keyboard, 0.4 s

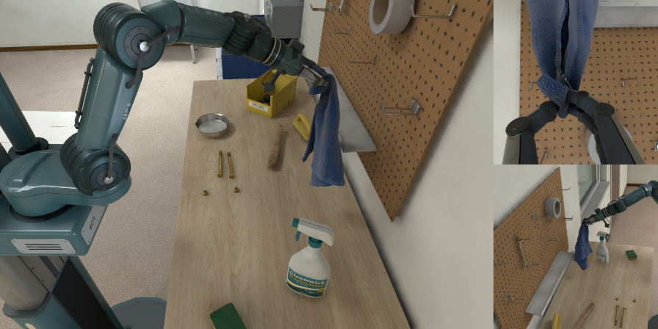R 174 359 704, 86 50 11, -13 0 99, 0, tips 0 -21 121, 10 -8 119, -10 -7 120. Camera 851, -1 67 75, 100 1 0

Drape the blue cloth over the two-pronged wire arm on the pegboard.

> d77 r14 w15 i1 q1 l13
